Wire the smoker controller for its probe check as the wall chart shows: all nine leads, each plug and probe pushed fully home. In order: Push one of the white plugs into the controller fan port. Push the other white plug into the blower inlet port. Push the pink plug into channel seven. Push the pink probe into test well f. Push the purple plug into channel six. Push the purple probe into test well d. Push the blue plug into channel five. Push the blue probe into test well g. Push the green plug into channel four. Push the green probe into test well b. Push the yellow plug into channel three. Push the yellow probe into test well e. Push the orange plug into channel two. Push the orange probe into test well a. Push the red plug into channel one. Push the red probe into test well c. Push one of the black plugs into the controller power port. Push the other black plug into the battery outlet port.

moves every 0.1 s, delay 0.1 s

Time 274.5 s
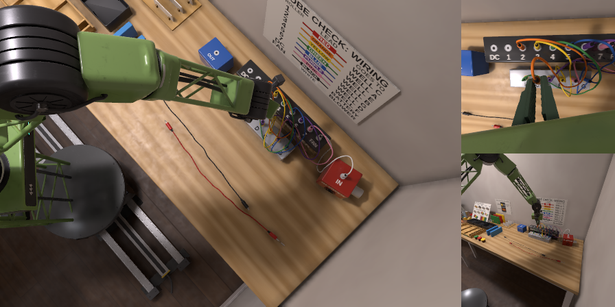C580 R516763337520594528582500443011e427618305

R485500512508506495500
R487500511507506495500
R488500510506505495500
R489500509505504496500
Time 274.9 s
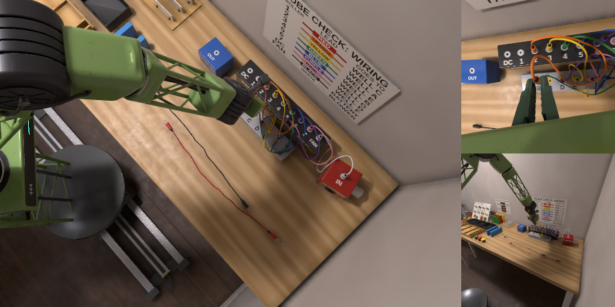C580 R510763341530589536577500436011e423614306

R489499508505504496500
R490500508504504496500
R490500508504504496500
R490500508504504496500
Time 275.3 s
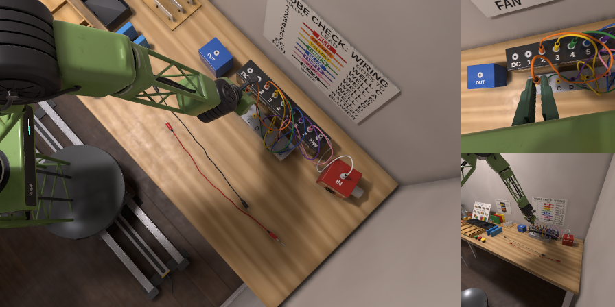C580 R505763345537584539573500431011e421612308

R491501507505504496500
R491503507504504497500
R493509506503504497500
R496517504
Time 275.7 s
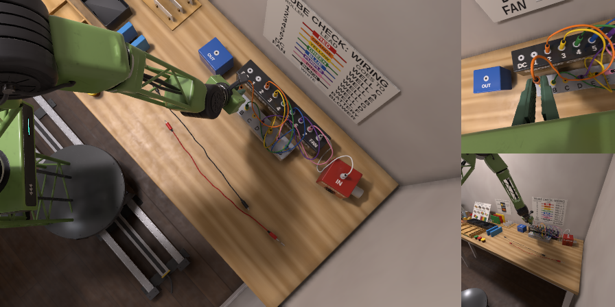C580 R501765348544580541568500427011e420613310

R499523501501501499500
R500526500
R499524500
R500520500
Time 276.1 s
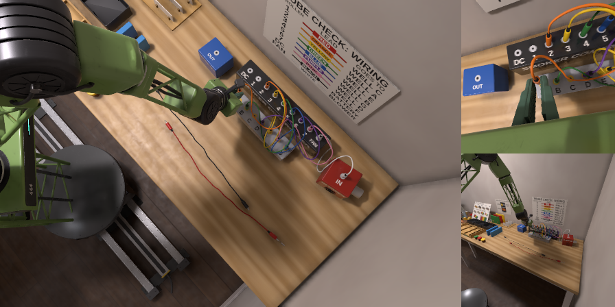C580 R501775348545579541568500426011e427620312

R500514500
R500508500
hold
R500500500
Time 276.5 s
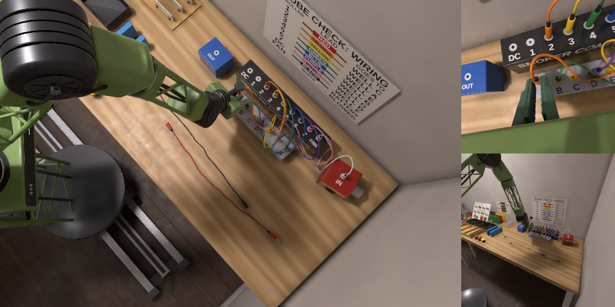C580 R501779348545579541567500426011e429623312

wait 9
R500501500
R500504500
R500506500
R500508500
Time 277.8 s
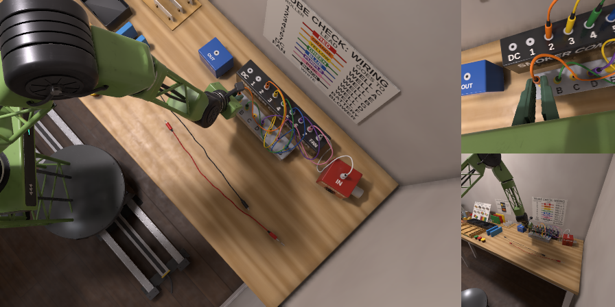C580 R501780348545579541568500426011e430624312

R500510500
R500513500
R500515500
R500515500
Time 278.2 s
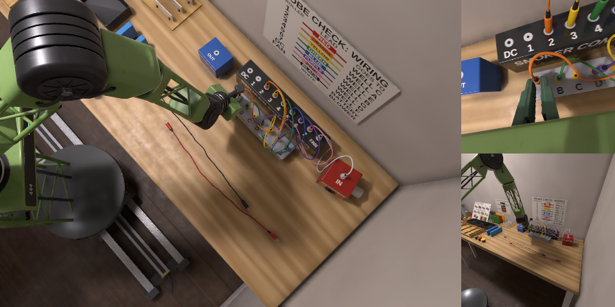C580 R501785348545579542568500426011e433627313

R500517500
R500517500
R500518500
R500511500
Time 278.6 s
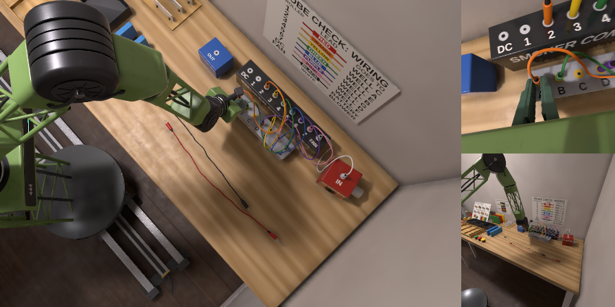C580 R501790348546578542568500426011e436631313

hold
R500508500499500501500
hold
R500506500
R500503500
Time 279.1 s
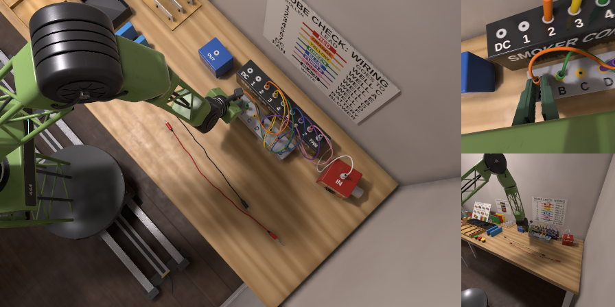C580 R501790348546578542568500426011e436631313

R500501500
R500499500
R500498500
hold
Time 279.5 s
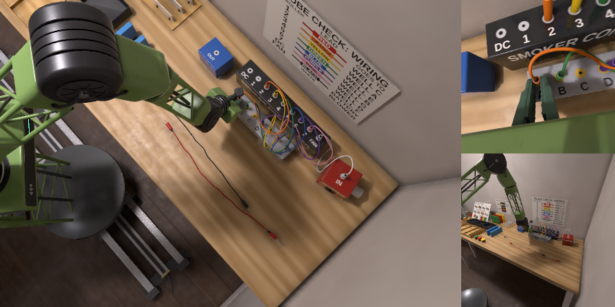C580 R501790348546579542568500426011e436631314

hold
R500498500500500500513
hold
hold
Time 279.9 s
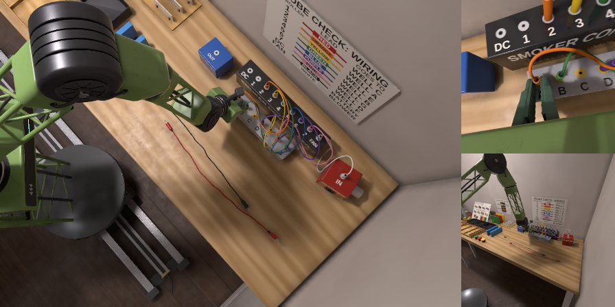C580 R501790348545579541568500426018e436630314

hold
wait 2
R499499499
R498495498
R494487494
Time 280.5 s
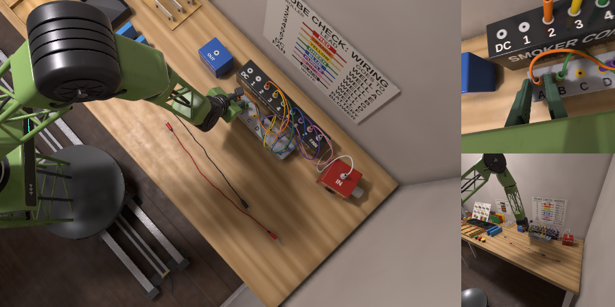C580 R501789348545579541568500426024e435629313

R489477490
R485467487
R484460485
R485457486
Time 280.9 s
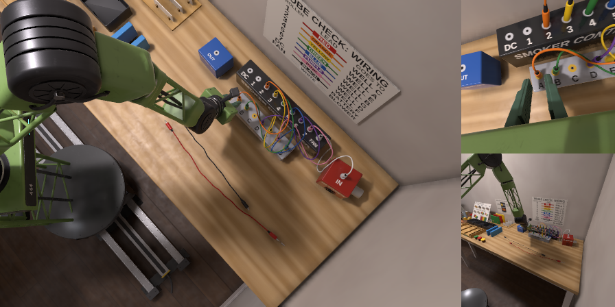C580 R496778344546579541568500426024e426618308

R488456489499500501500
R490463493498500503510
R492475496496500504500
R493488498495500506500
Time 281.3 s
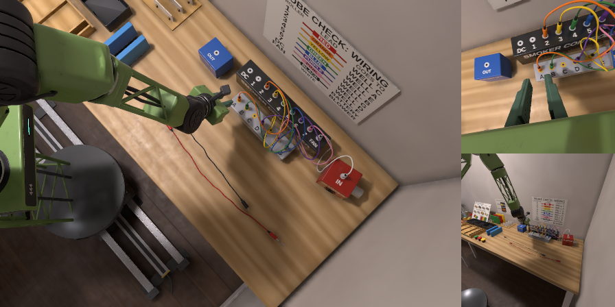C580 R491760339544581540567500426029e412605305

R492495498494500507500
R493498497494500506500
R494499498495500505500
R495501498495500505500
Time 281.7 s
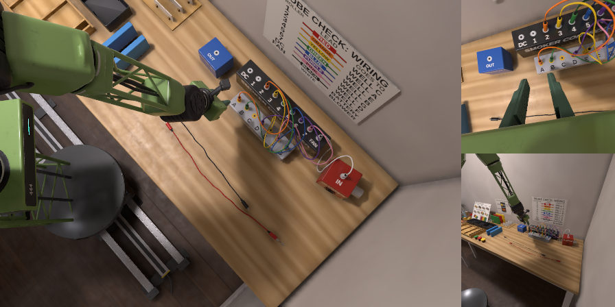C580 R487758338536587533568500426034e409602306

R495501498495500505500
R495501499496500505500
R494501499496500505500
R494501499496500505500
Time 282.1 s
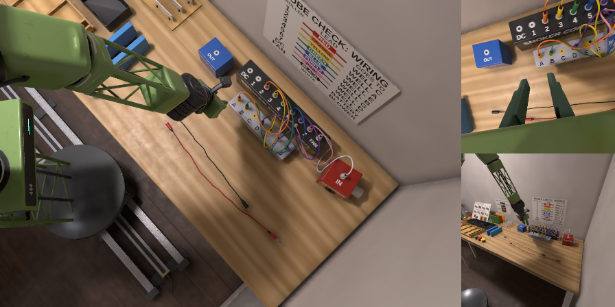C580 R485758338530591527568500426034e408601307

R494500499496500505500
R494500498495500505500
R495501497495500505500
R494501498494500506500
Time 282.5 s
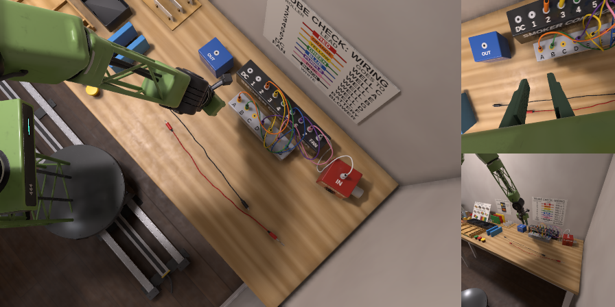C580 R483758337523595521568500426034e407601309

R492501497494500507500
R489500497492501508500
R487500496490502511500
R484501496487505515500
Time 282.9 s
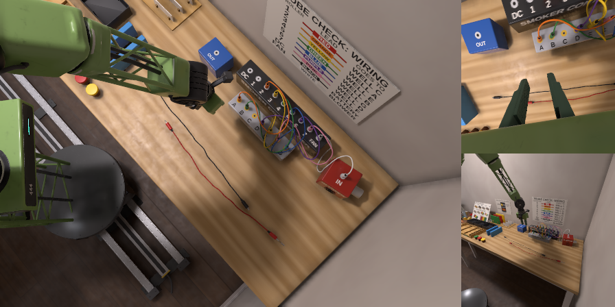C580 R479758336512599511567500426034e407602312

R479501493484510519500
R476500492483517523500
R474500492485525526500
R473500492486530528500
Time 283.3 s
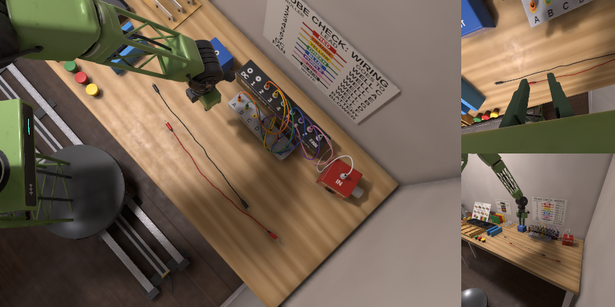C580 R470758333482598490551500414034e413608318

R471500493489535532500
R469499494494539535500
R469500494499541533500
R469499495503542529500
